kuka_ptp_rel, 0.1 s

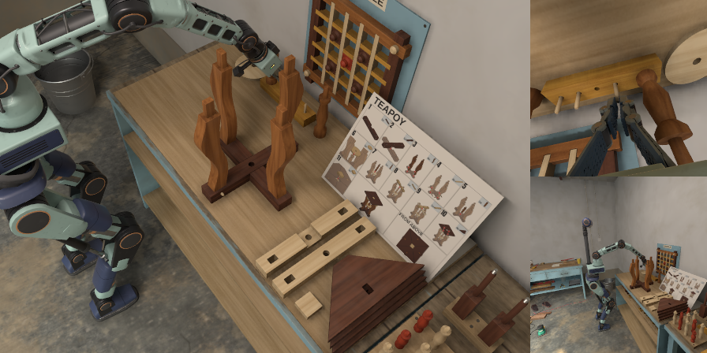R joints 30 63 22 72 -23 18 -6, 760 -186 99, 53 -1 -85, -1 100 -1, 6. Torso joints 350. Base. Camera -38 -1112 1247, 37 46 -81, 79 -61 1

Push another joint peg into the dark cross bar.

PTP_REL {A1 0.37, A2 -1.12, A3 0.42, A4 0.34, A5 0.24, A6 0.88, A7 -0.20}
GRIP(0.0)
